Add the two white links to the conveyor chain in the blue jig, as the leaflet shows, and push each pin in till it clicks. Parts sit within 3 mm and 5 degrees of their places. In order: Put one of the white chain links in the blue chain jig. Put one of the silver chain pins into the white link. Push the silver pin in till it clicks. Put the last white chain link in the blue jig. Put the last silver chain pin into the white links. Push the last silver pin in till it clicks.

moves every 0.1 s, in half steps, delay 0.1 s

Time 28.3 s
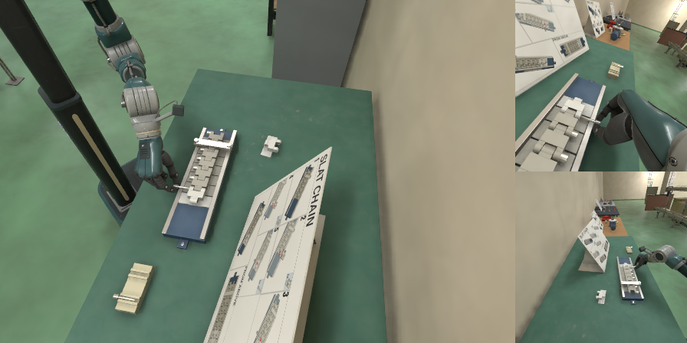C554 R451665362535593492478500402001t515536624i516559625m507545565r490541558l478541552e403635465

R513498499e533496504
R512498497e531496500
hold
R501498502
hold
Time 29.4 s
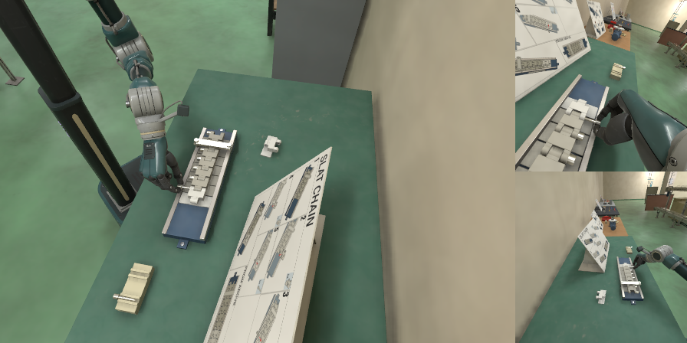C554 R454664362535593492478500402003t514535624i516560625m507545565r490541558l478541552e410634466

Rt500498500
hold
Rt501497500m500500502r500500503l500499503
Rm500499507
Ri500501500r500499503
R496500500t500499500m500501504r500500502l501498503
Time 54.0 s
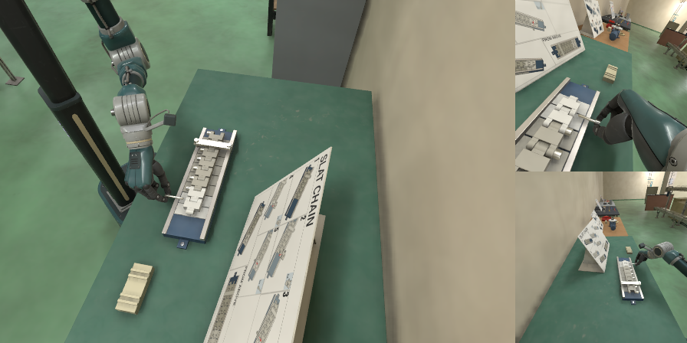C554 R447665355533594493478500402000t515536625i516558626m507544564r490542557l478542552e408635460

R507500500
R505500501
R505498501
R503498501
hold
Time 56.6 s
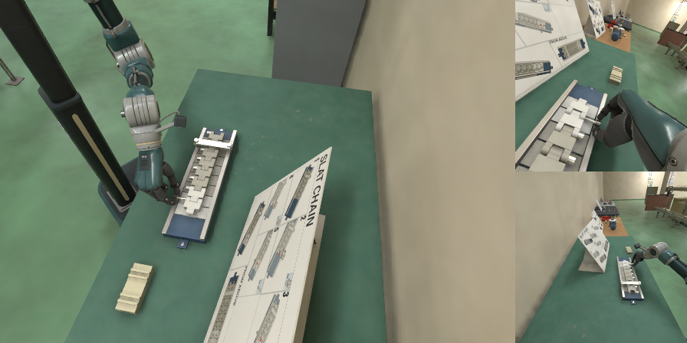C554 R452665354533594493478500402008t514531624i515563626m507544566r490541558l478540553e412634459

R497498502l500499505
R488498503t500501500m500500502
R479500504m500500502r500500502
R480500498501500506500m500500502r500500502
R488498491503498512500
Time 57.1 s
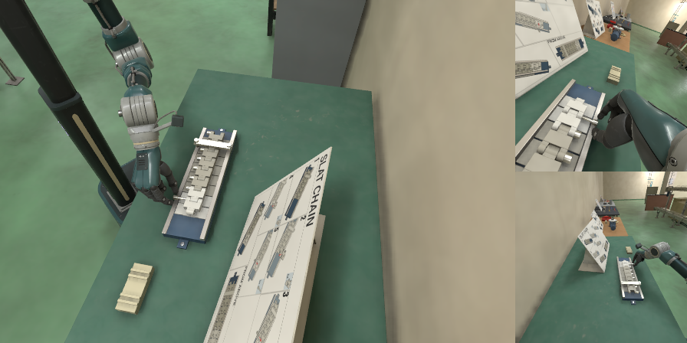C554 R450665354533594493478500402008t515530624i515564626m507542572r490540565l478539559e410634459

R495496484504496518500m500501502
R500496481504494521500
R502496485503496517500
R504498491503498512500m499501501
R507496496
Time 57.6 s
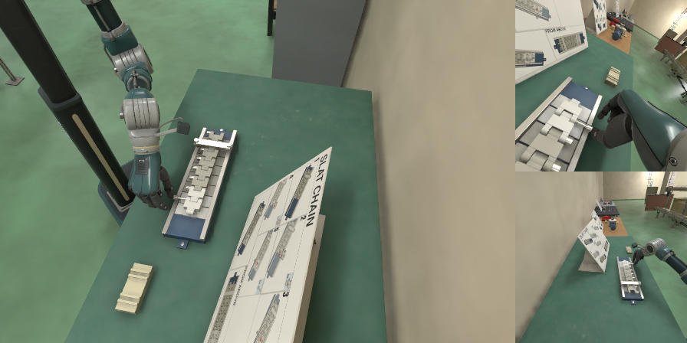C554 R449664350518598497482501402008t515530624i515564626m507543574r490540566l478539559e413634451

R511496498
R513498499
R513498499
R515496498t504501500
R516498500t506501500
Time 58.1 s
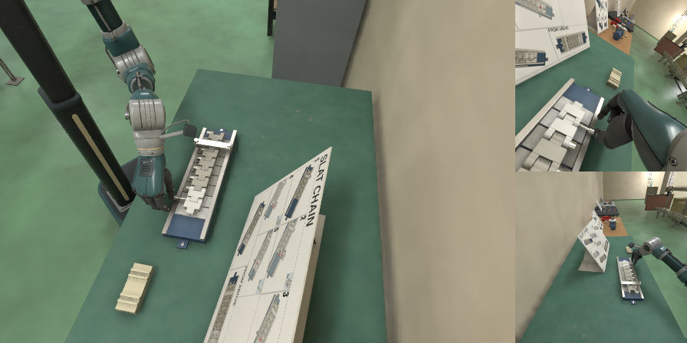C554 R451664349516599497482500402009t511530624i515564626m506543574r490540566l478539559e415634450

R516498500t507501500
R516498500t508501500
R519498500
R521500499t511502501
R522500498t513503501
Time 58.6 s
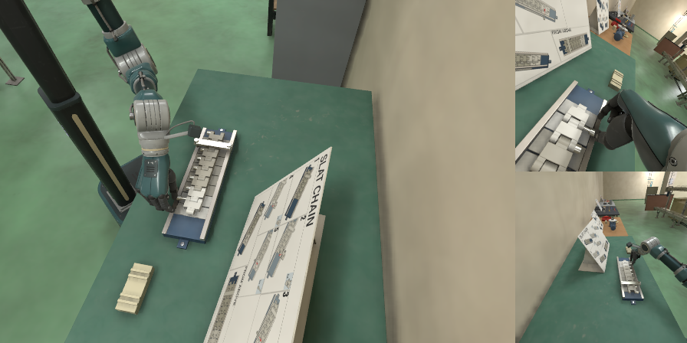C554 R454664349516599498482501402010t508529624i515564626m506543574r490540566l478539559e417633449

R521500499
R517498501t515504500
Rt515504499
Rt515504499
Rt514504499
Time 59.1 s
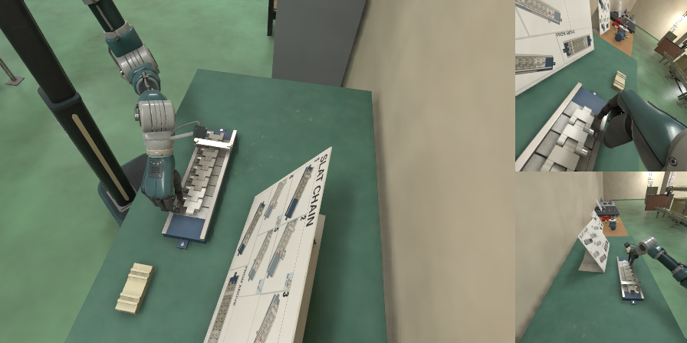C554 R456664348516599498482501402009t512530625i515564626m506543574r490540566l478539559e418633448

Rt514504499
Rt514504499
hold
Rt515504499
R507498500
R497498502
R487494506
R478476506
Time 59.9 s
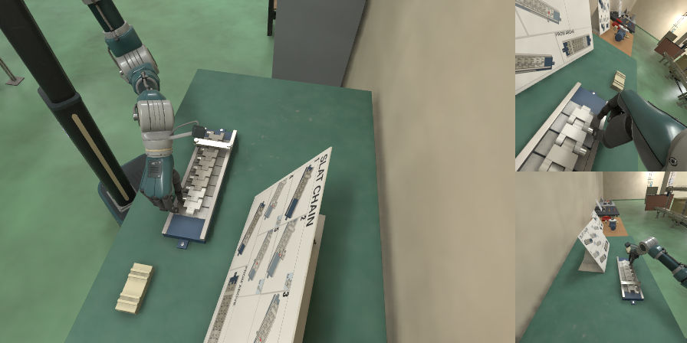C554 R455664348516599498482501402008t517530624i515564626m506543574r490540566l478539559e418633448

R472450508t508500499i499502500
R472428508t504492499i500508499
R475418508t492487501i500510500
R480416505t489489501
R482422504t489493501e509494469
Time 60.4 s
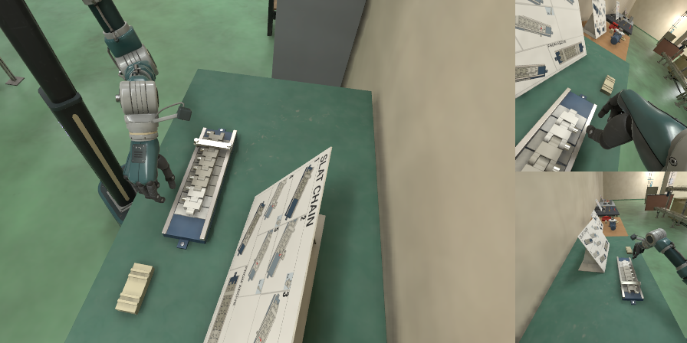C554 R449650350517599497482500402016t526526624i515570625m506544574r490540566l478539559e417633448

R487442501
R491462501
R495482503
hold
hold
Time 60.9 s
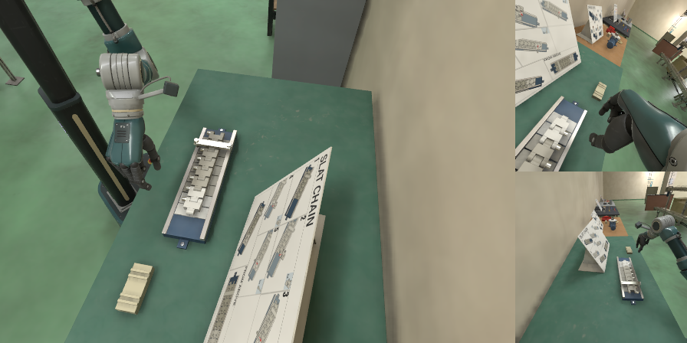C554 R446636350517599497482500402025t515519625i515574626m506544574r490540566l478539559e419632443

hold
hold
hold
hold
hold
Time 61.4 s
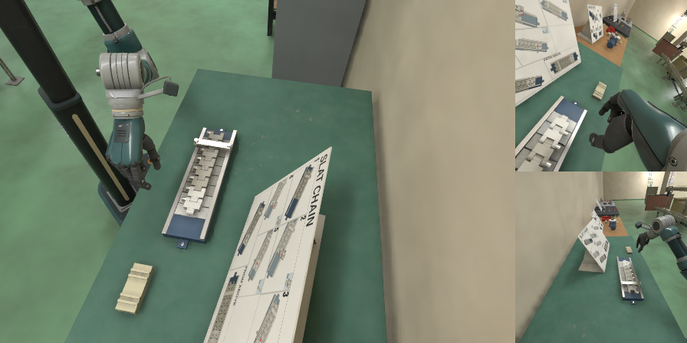C554 R446636350517599497482500402025t515519625i515574626m506544574r490540566l478539559e419632443

hold
R498498501
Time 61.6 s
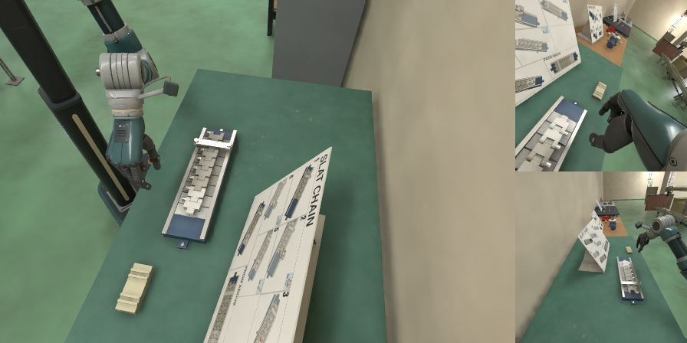C554 R446636350517599497482500402025t515519625i515574626m506544574r490540566l478539559e419632443

done
